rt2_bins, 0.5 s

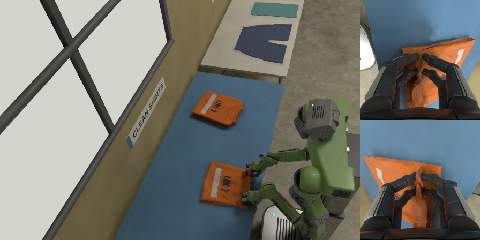R 365 -130 859, 53 0 -85, -85 -1 -53, 1, tips 19 -10 145, 18 7 143, -18 9 144, -18 -8 145. L 364 89 860, 53 0 -85, 85 1 53, 1, tips 18 10 144, 18 -7 143, -18 -9 144, -18 8 144. Base. Camera 296 946 2710, 27 -59 -76, -95 -27 -13

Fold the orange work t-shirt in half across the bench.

0 126 128 123 128 182 125 205 127 111 135 128 150 137 128 150 137 128 105 137 126 128 124 128 181 126 205 128 145 134 128 106 137 128 105 137 128 150 137 128 128 128
